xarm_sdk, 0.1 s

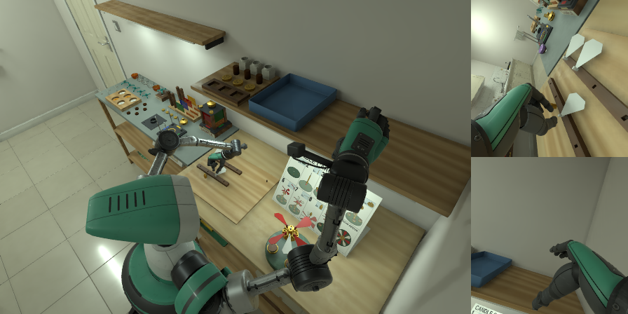R 465 -303 711, 63 44 -64, 73 -5 68, 96, tips 15 -12 123, 21 106 124, 4 106 125, -13 107 122, -28 104 102. L 484 368 68, -40 0 -92, 11 -99 -5, 3, tips 15 -34 124, 16 -59 126, 7 -44 74, -10 -40 66, -21 -39 60. Base. Camera -23 -514 1133, 43 58 -70, 75 -66 -9
right.set_servo_cartesian([465.0, -302.6, 710.7, 133.1, -20.5, 107.0])
right.set_gripper_position(850)
right.move_thumb(15.0, -12.0, 123.1)
right.move_index(21.1, 105.7, 124.2)
right.move_middle(4.0, 106.4, 125.3)
right.move_ring(-12.5, 106.7, 121.6)
right.move_little(-28.2, 104.4, 102.2)
left.set_servo_cartesian([484.0, 367.6, 68.0, -177.1, 23.6, 7.5])
left.set_gripper_position(24)
left.move_thumb(15.2, -33.9, 124.2)
left.move_index(15.6, -59.4, 125.8)
left.move_middle(6.7, -43.9, 74.2)
left.move_ring(-10.1, -39.9, 65.9)
left.move_little(-21.2, -38.7, 59.8)
base.move(0.0, 0.0, 0.0)

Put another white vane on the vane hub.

right.set_servo_cartesian([465.1, -302.5, 710.7, 133.1, -20.5, 107.0])
right.move_index(21.1, 105.6, 124.3)
right.move_middle(3.9, 106.3, 125.3)
right.move_ring(-12.6, 106.7, 121.6)
left.set_servo_cartesian([483.5, 367.6, 52.3, -176.9, 23.8, 7.6])
left.set_gripper_position(22)
left.move_thumb(15.3, -34.2, 124.3)
left.move_index(15.4, -59.5, 125.8)
left.move_middle(6.7, -44.0, 74.2)
left.move_ring(-10.2, -39.9, 65.8)
left.move_little(-21.8, -39.4, 59.1)
base.move(0.0, 0.1, 0.0)
